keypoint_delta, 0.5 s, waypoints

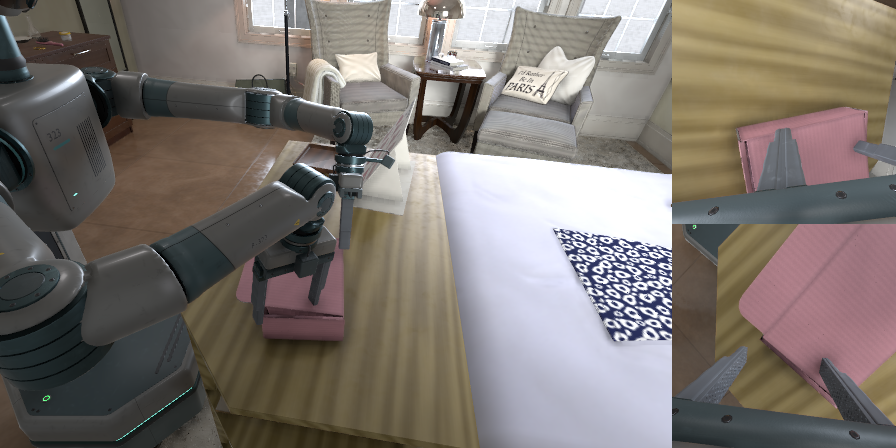R -70 548 484, -15 99 1, 84 12 54, 106. L 42 545 676, -2 93 -37, 5 -37 -93, 0. Base. Camera 641, 2 59 81, 100 -4 0

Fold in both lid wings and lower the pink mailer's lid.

R503503501496495498488502493 L508510459496492483495497491 B500500500
